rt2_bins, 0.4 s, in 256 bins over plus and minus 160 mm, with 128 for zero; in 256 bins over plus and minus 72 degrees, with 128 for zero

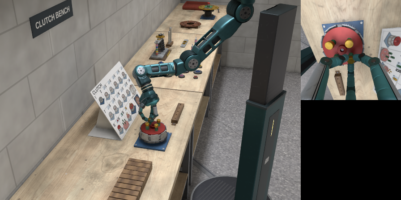R 286 445 967, 0 0 -100, 99 -15 0, 14, tips 0 -15 152, 13 7 152, -14 8 152. Base. Camera -763 1592 1905, 59 -65 -47, -75 -67 -2

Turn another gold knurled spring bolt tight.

0 129 127 128 128 128 81 255 128 125 131 131 130 131 125 130 131 128 128 128
